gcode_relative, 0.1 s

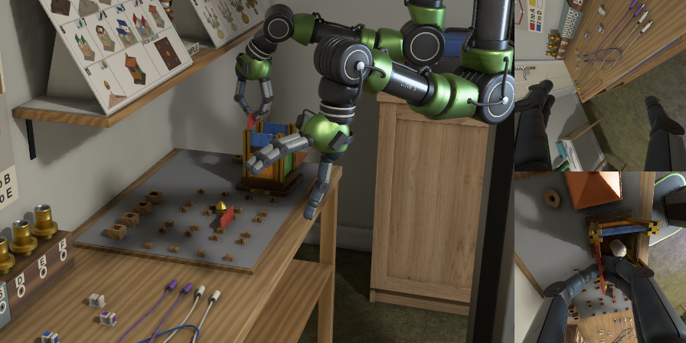R 491 -242 196, -2 11 -99, -90 43 6, 0, tips 0 -8 145, 12 8 147, -12 9 146. L 461 419 272, 65 29 -71, -65 -29 -71, 126, tips 0 75 145, 12 -74 147, -12 -74 147. Base. Camera 544 1637 790, -3 -93 -37, -100 3 0

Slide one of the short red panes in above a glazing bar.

T1 G91 G1 X0.0 Y0.9 Z-2.1 A-1.2 B0.4 C0.0 S0.1
